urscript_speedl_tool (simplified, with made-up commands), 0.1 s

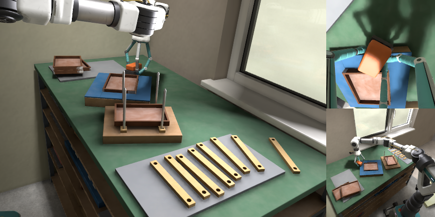R -93 432 1245, -10 99 -12, 82 1 -57, 36, tips 0 -42 198, 4 15 194, -6 15 194. Base. Camera 1290, 4 44 90, 100 -8 0

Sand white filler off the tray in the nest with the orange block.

speedl(in_tool([-0.071, -0.096, 0.017, 0.00, 0.28, -0.38]), a=5)
rq_move(225)
set_thumb([0.000, 0.000, 0.000])
set_index([0.000, 0.000, 0.000])
set_middle([0.000, 0.000, 0.000])
set_base([0.000, 0.000, 0.00])
